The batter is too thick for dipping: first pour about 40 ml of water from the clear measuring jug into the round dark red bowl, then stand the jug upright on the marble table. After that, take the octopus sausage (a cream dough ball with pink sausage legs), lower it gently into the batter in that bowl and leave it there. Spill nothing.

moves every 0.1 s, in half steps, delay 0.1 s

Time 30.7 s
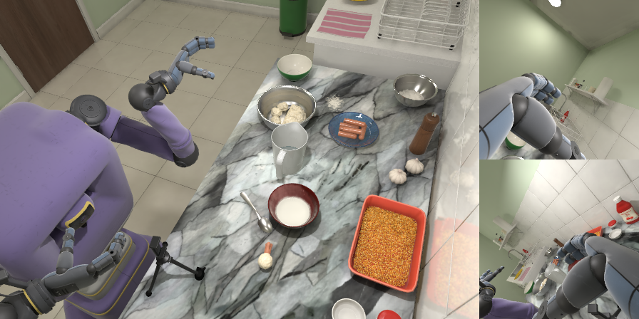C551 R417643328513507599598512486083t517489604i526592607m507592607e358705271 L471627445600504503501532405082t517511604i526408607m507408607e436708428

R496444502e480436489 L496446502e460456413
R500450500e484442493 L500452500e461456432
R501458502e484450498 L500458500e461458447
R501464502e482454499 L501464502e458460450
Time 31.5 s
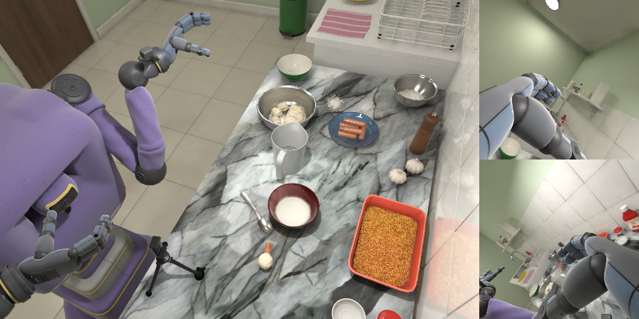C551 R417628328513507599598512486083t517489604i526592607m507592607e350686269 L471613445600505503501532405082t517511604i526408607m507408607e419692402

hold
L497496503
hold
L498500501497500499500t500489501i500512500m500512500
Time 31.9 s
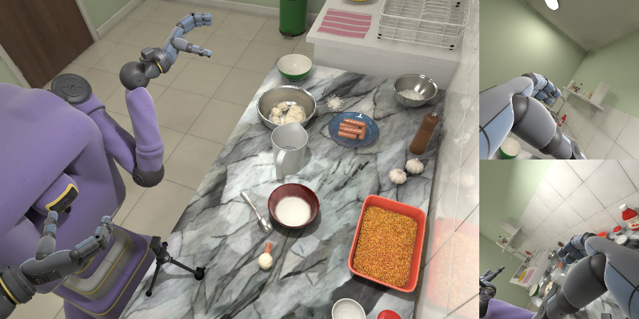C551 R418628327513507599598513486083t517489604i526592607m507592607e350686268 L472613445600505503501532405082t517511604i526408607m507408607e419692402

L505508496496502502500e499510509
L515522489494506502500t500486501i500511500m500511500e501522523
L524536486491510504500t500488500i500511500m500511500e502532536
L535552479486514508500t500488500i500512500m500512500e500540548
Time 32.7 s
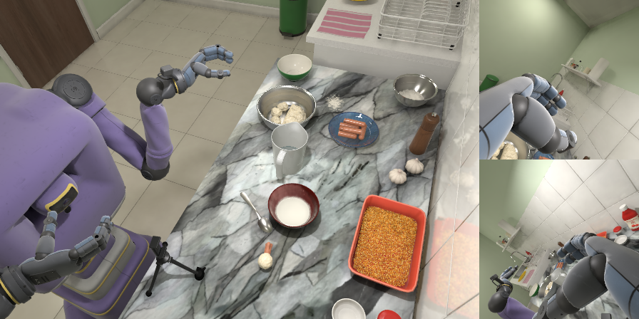C551 R418628327513507599598513486083t517489604i526592607m507592607e350686268 L485634436598513486484516403033t517484606i526435607m507435607e417707421

L525586483489510505500t500498500i500504500m500504500e477550587
L518588486492510506500t500497500e471544592
L515592489493508505500t500493499i500506499m500503500e466538596
L512594493494506502500t500501500i500501500m500501500e459534580
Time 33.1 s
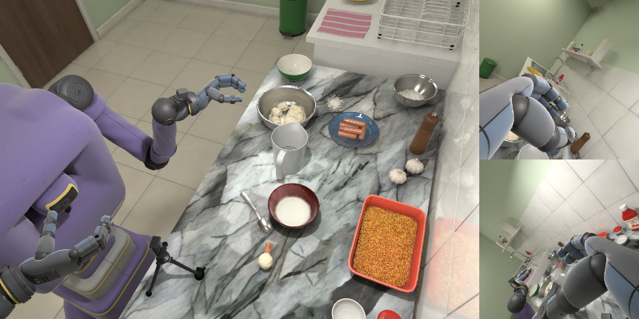C551 R418628328513507599598513486083t517489604i526592607m507592607e350686268 L490655432596515478477508403023t517479605i526440607m507440607e411717441

L510594494496504502500t500501500e451534548
R498498501 L510594494496504502500e445532525
L510592492496504502500i500499500m500499500e447526518
L510594492494504502500e450522514
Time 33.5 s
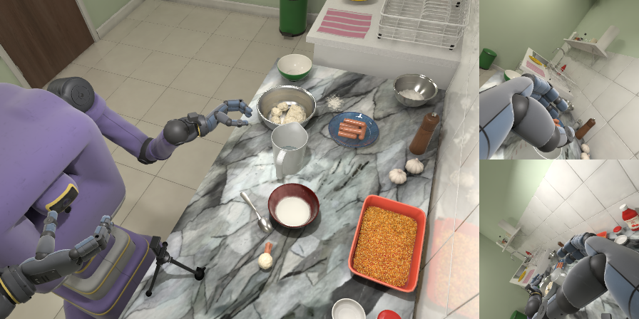C551 R418628328513507599598513486083t517489604i526592607m507592607e350686268 L493676430596516475474505404024t517480605i526440607m507440607e399724449

L510596494494504502500e454518510
L510590494497504503500e460514508
L508578494497504503500e470510506
L507566495496504502500e478508505
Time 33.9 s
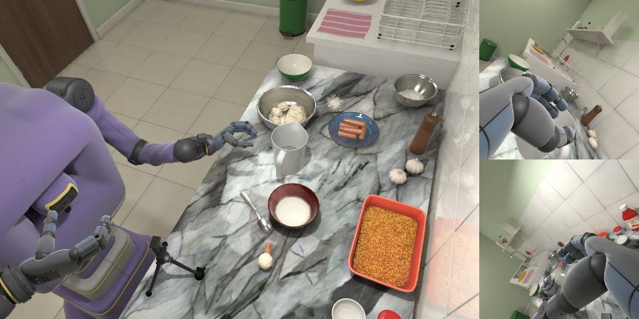C551 R418628328513507599598513486083t517489604i526592607m507592607e350686269 L495696428594517471471502404025t517480605i526440606m507440606e390727451

L505554496e484506502
L503536497498502501500e493502503
L501522497e500498511
L500510500e505498511
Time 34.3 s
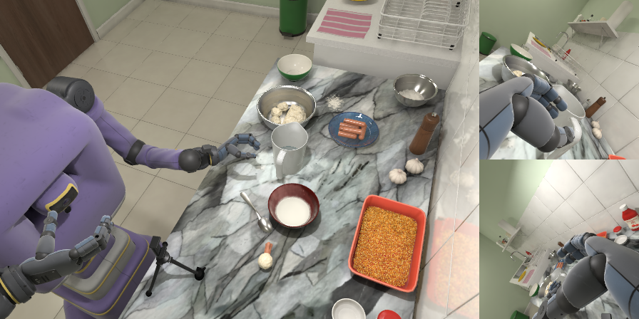C551 R418628328513507599598513486083t517489604i526592607m507592607e350686269 L497706427594517469469500405025t517480605i526440606m507440606e388728453

L499502503
hold
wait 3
L496496502
L496494502
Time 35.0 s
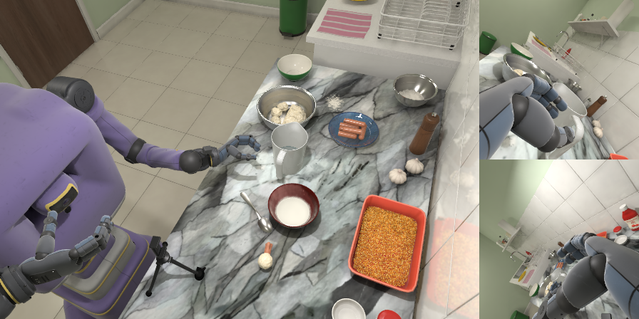C551 R418628328513507599598513486083t517489604i526592607m507592607e350686268 L497707427594517470469500405025t517480605i526440606m507440606e388728454

hold
hold
hold
L502500499
L506506500
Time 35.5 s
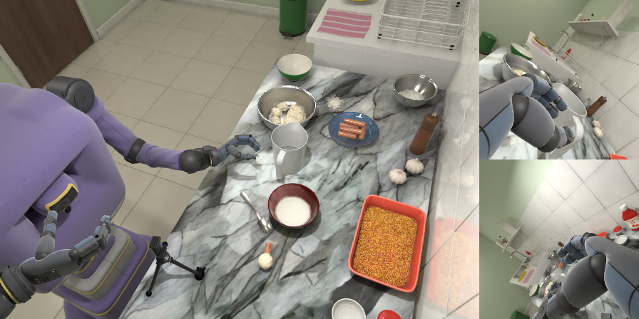C551 R418628328513507599598513486083t517489604i526592607m507592607e350686268 L497706427594517470469500405025t517480605i526440606m507440606e388727453

L514516497501502502500
L521526493502502504500
L527532491502502504500
L530534490500502504500
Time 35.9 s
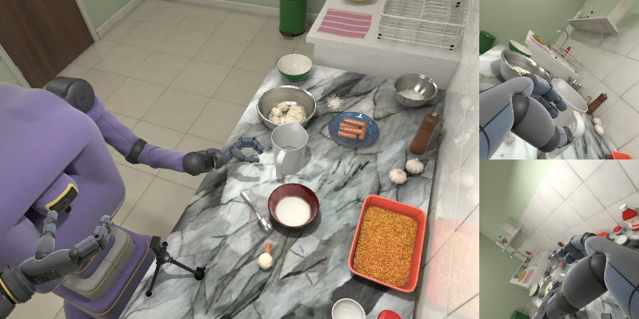C551 R418628328513507599598513486083t517489604i526592607m507592607e350686268 L501711426593519469468500405025t517480605i526440606m507440606e390727452

L531530492500500504500
L527524493502500504500
L526514494e526490494
L524506495
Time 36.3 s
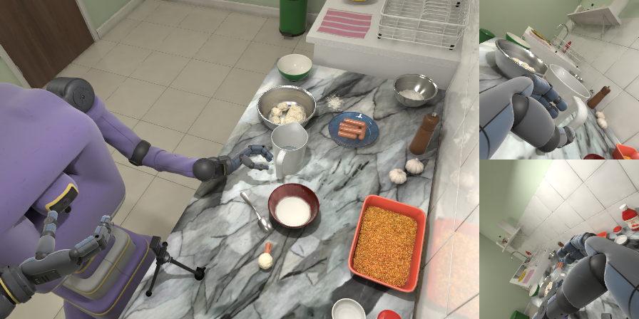C551 R418628328513507599598513486083t517489604i526592607m507592607e350686268 L508718424592522468468500405025t517480605i526440606m507440606e395725449

L522502495
L519500494
L517500495
L514500498
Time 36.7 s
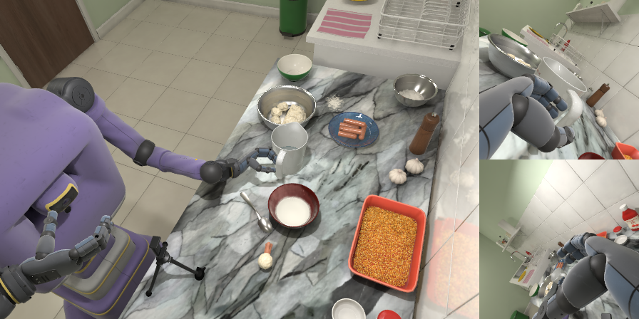C551 R418628328513507599598513486083t517489604i526592607m507592607e350686268 L513719423592522468468500405025t517480605i526440606m507440606e399724447

L508498499
L504496500
hold
hold
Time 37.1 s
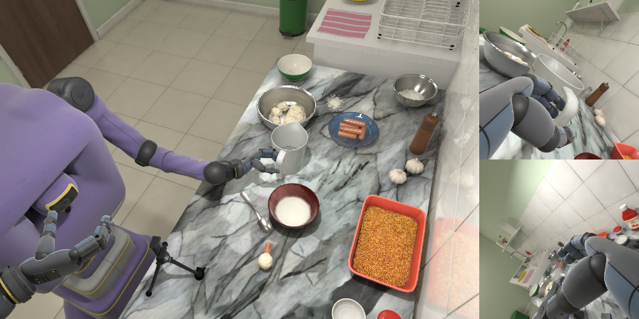C551 R418628328513507599598513486083t517489604i526592607m507592607e350686268 L515719422592522468468500405025t517480605i526440606m507440606e401723446

Lt500496500i500505500m500505500
L498498501
Lt500496500i500505500m500505500
Lt500497500i500505500m500505500
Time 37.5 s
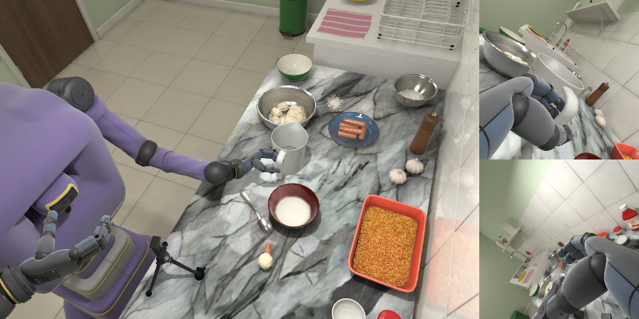C551 R418628328513507599598513486083t517489604i526592607m507592607e350686268 L515719422592522468468500405016t517476605i526444606m507444606e401723446

Lt500497500i500505500m500505500
Lt500497500i500505500m500505500
Lt500497500i500505500m500499500
Lt499496500i500505500m500498500
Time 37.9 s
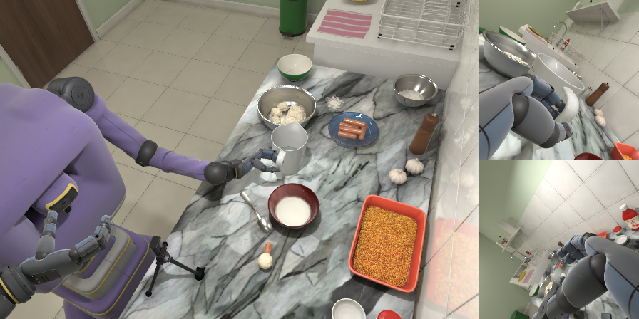C551 R418628328513507599598513486083t517489604i526592607m507592607e350686268 L515719422592522468468500405008t517473605i526449607m507449607e401723446

Li500506500m500498500
Lt500501500
hold
Li500507499
Lt500498500i500502499m500502499
Lt501487497i500509496m500506498
Lt502476491i500516492m500510496
Lt503471486i500521488m500512494
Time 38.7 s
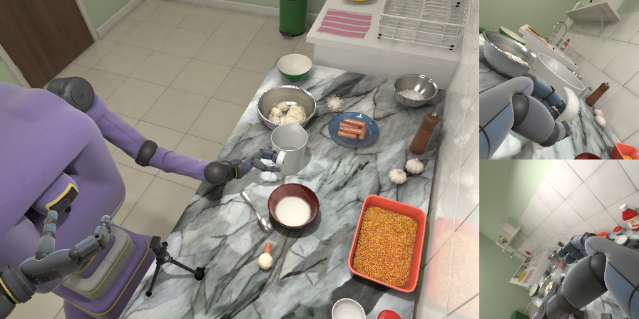C551 R418628328513507599598513486083t517489604i526592607m507592607e350686268 L515719422592522468468500405005t517471605i526451607m507451607e401723446

hold
Lt504472486i500521488m500512494
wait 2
L498490501
L498480501500500500500
L498466501502500499500
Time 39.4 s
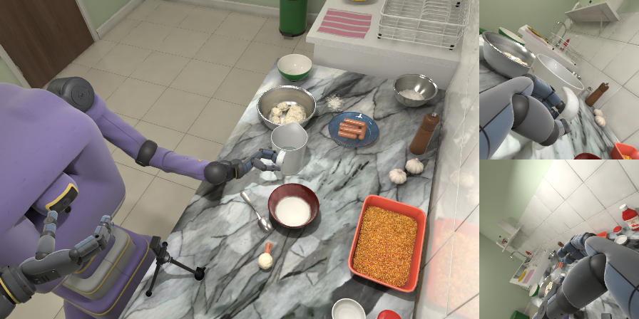C551 R418628328513507599598513486083t517489604i526592607m507592607e350686268 L515718422592522469468501405003t517470605i526451607m507451607e401723446

L496456502504502498500
L494450500504506498500
L487450501502510499500e507496521
L479458502499516503500e500498537
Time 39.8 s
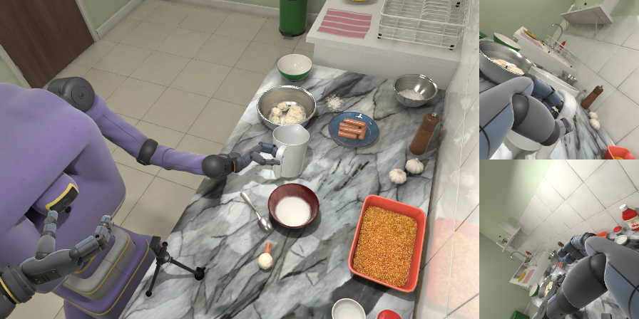C551 R418628328513507599598513486083t517489604i526592607m507592607e350686268 L514709422591522465464502407004t520471605i526450607m507450607e402722449

L472470501498524505500t500472487
L470476500494528507500
L467480498492530508500
L467482498492532508500
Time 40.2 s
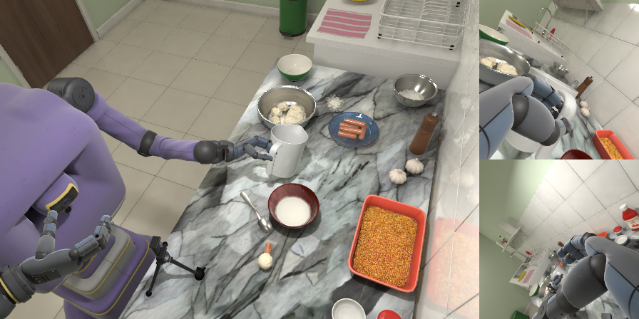C551 R418628328513507599598513486083t517489604i526592607m507592607e350686268 L507704421581526447446495416004t520470605i526450607m507450607e399722460

L467482498492532508500
L467482498493530509500
L466482497493530509500e503470570
L468482496492532508500
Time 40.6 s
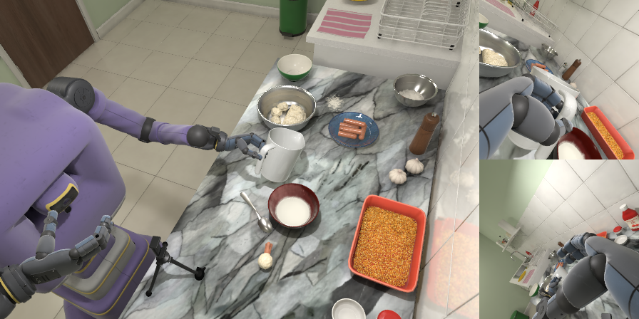C551 R418628328513507599598513486083t517489604i526592607m507592607e350686268 L500702420564527428429485431004t519470605i526450607m507450607e398718475

L469482498492532508500
L469484498493532509500t500473487
L469484498493532509500
L471484497493530509500
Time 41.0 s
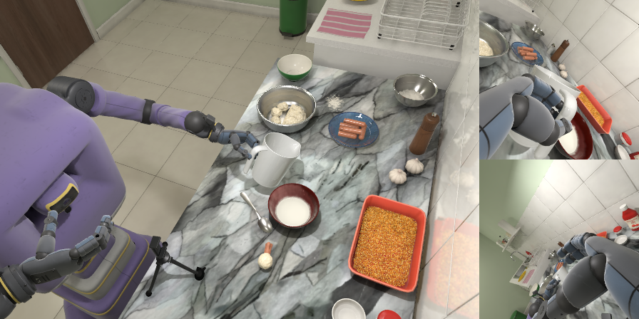C551 R418628328513507599598513486083t517489604i526592607m507592607e350686268 L493699419542527413416475451004t518470605i526450607m507450607e398709489

L476484495493528509500
L481484495496528510500
L484488493497526514500
L489488494498524516500e529438529
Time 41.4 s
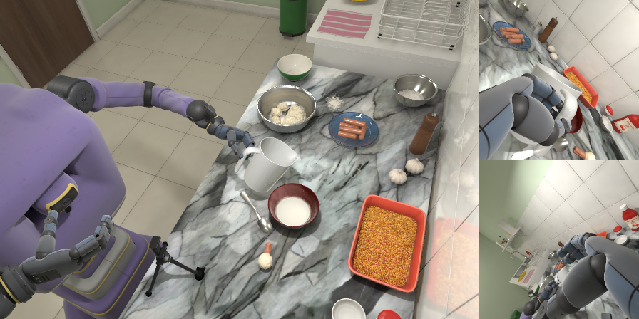C551 R418628328513507599598513486083t517489604i526592607m507592607e350686268 L488697418521526406411464471004t517470605i526450607m507450607e402697499

L493488494500524515500i500522487
L496488495502524514500
L497488493502524514500
L499488492502522516500
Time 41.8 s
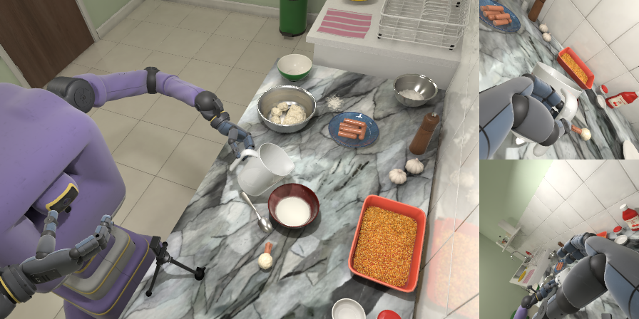C551 R418628328513507599598513486083t517489604i526592607m507592607e350686268 L487696416500528404413453486003t517470605i526450607m507450607e408687502

L499490492502522516500
L497490493501524517500
L497490493501522517500
L499488492502522514500
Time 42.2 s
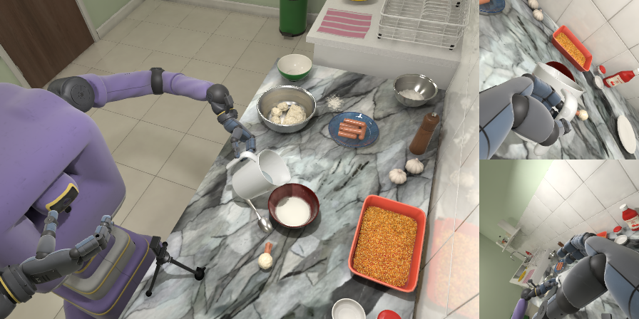C551 R418628328513507599598513486083t517489604i526592607m507592607e350686268 L487694415480528406419441500003t517470605i526450607m507450607e414686497

L498488490502522514500
L496490491502522516500
L497492493502520514500
L497490493501518513500
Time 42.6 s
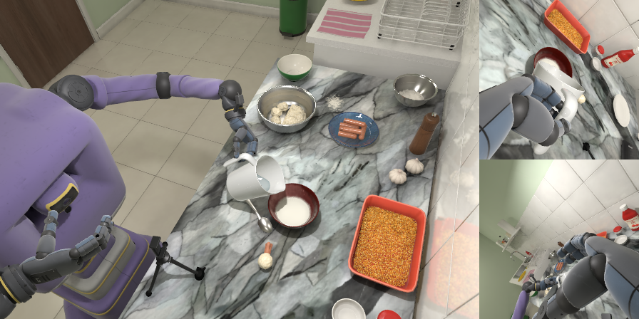C551 R418628328513507599598513486083t517489604i526592607m507592607e350686268 L487693413462526411428432511003t517470605i526450607m507450607e421686490

L498490494500516511500
L498492494500514511500
L498494494501512508500
L498494494500510506500
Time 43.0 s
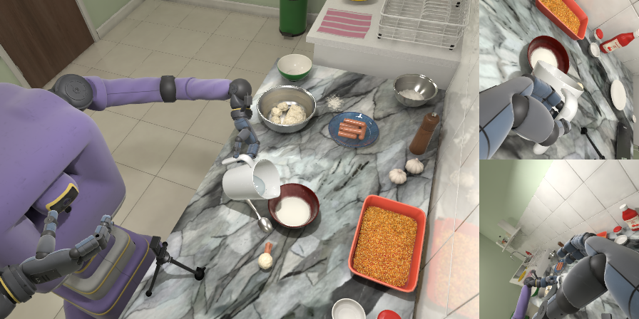C551 R418628328513507599598513486083t517489604i526592607m507592607e350686268 L486692412450523416435426518003t517469605i526450607m507450607e425685484

L497494497500506504500
L496494500499504503500
L497494499
L497494499500502500500
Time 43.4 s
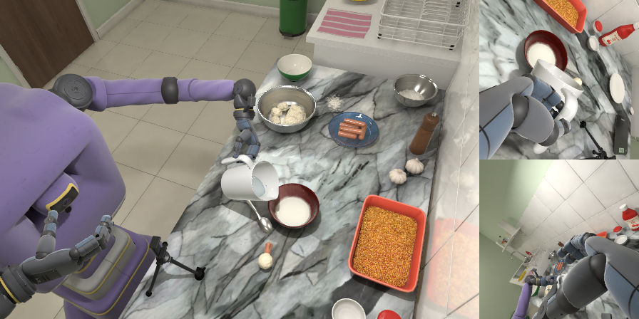C551 R418628328513507599598513486083t517489604i526592607m507592607e350686268 L486692412447521418438424521003t517470605i526451607m507450607e427685482

hold
hold
hold
Lt502474488i500523486m500513493
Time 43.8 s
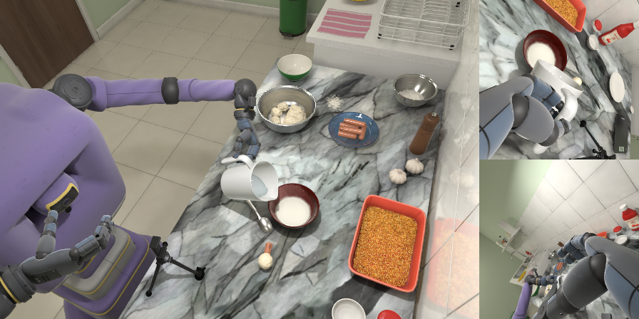C551 R418628328513507599598513486083t517489604i526592607m507592607e350686268 L486692411446521419438424521003t517470605i526451607m507451607e427685482

hold
L496496500
hold
hold
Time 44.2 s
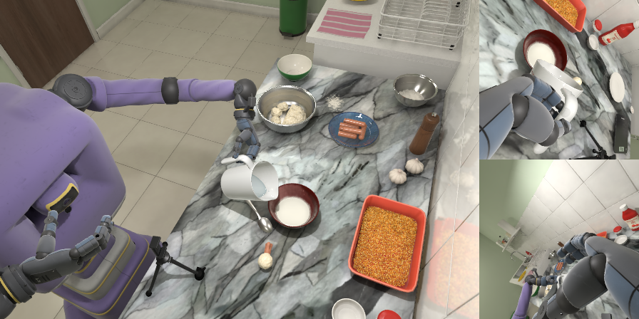C551 R418628328513507599598513486083t517489604i526592607m507592607e350686268 L486692411446521418438424521003t517470605i526451607m507451607e427685482

hold
hold
hold
hold
